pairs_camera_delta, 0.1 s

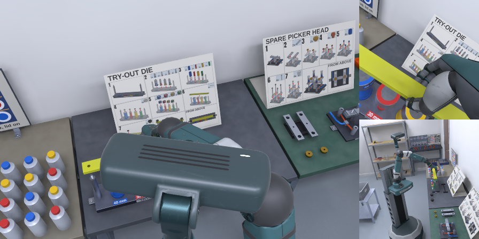R -103 102 1145, -17 72 68, -28 -69 66, 32, tips 16 24 124, 22 70 125, 5 71 125. Base. Camera 1166, -1 -63 -77

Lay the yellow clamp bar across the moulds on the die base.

position x=+1 y=-1 z=+0 rotation rx=-0.1 ry=-0.1 rz=+0.0 grip=-15 thumb thumb_x=+5 thumb_y=+36 thumb_z=-14 index index_x=-2 index_y=-25 index_z=-8 middle middle_x=+0 middle_y=-13 middle_z=-4 | base forward=-25 left=+0 turn_left=+0.0
